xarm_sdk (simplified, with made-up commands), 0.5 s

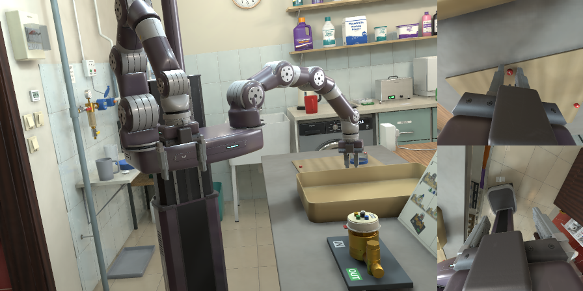R 310 -159 1133, 0 0 -100, 0 -100 0, 94. L 11 702 895, 0 0 -100, -79 -61 0, 27. Base. Camera 1275 -517 1394, -88 42 -20, 45 89 -11
right.set_servo_cartesian([309.8, -159.2, 1133.1, 179.9, 0.0, 0.0])
right.set_gripper_position(850)
left.set_servo_cartesian([11.4, 701.9, 895.4, -180.0, -0.2, -52.2])
left.set_gripper_position(240)
base.move(0.0, 0.0, 0.0)

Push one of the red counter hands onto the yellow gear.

right.set_servo_cartesian([309.9, -159.4, 1133.0, 179.9, 0.1, 0.0])
left.set_servo_cartesian([11.2, 700.6, 883.6, -179.9, -0.1, -52.2])
base.move(0.2, 0.0, 0.0)
